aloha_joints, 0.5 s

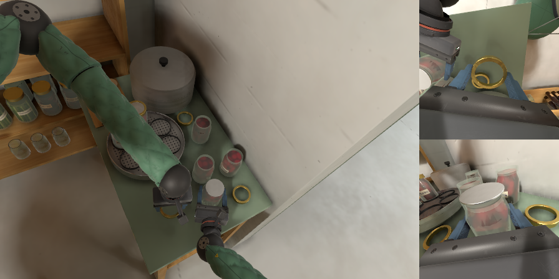R joints 71 42 -120 105 -53 -46 -50, 768 -89 882, 82 55 -17, 56 -83 0, 77. L joints 89 24 -115 114 78 -67 140, 607 -26 948, 0 0 -100, -73 68 0, 71. Torso joints 836. Base. Camera 374 -191 1811, 51 22 -83, 61 -78 16
[1.556, 0.422, -2.008, 1.985, 1.361, -1.174, 2.435, 0.65, 1.232, 0.734, -2.090, 1.827, -0.927, -0.807, -0.871, 0.70, 0.836, 0.000, 0.000, 0.000]

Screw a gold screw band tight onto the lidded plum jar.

[1.575, 0.328, -1.898, 1.724, 1.508, -1.247, 2.824, 0.56, 1.236, 0.737, -2.090, 1.833, -0.923, -0.808, -0.876, 0.61, 0.834, 0.000, 0.000, 0.001]
